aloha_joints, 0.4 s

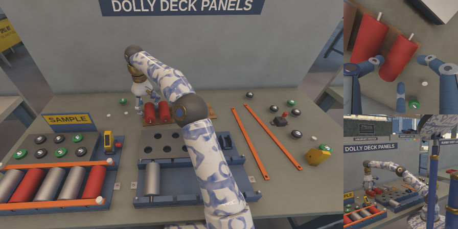R joints -13 52 36 42 -30 94 -61, 606 242 922, 0 -6 -100, -11 99 -6, 71, tips 0 -44 147, 38 22 147, -38 22 147. Torso joints 388. Base. Camera 23 147 1417, 73 -3 -69, -5 -100 0
[-0.219, 0.913, 0.629, 0.727, -0.531, 1.633, -1.063, 0.50, 0.000, -0.044, 0.147, 0.038, 0.022, 0.147, -0.038, 0.022, 0.147, 0.388, 0.000, 0.000, 0.000]

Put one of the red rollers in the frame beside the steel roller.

[-0.190, 0.909, 0.623, 0.849, -0.525, 1.528, -1.029, 0.56, 0.000, -0.048, 0.147, 0.042, 0.024, 0.147, -0.042, 0.024, 0.147, 0.388, 0.000, 0.000, 0.000]
